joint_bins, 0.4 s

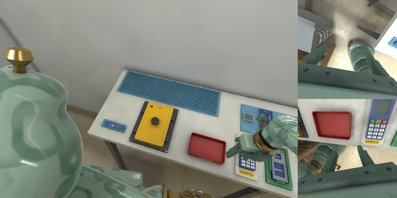R joints 39 106 -51 120 130 -78 31, 306 -442 125, -4 23 -97, 8 -97 -23, 55. L joints 98 73 -97 125 118 -102 84, 388 323 132, 0 0 -100, 0 -100 0, 110. Torso joints 313. Base. Camera 64 -167 751, 58 9 -81, 14 -99 -1

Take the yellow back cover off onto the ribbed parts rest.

178 61 99 132 113 82 149 127 128 128 128 128 128 128 128 255 128 128 128 128
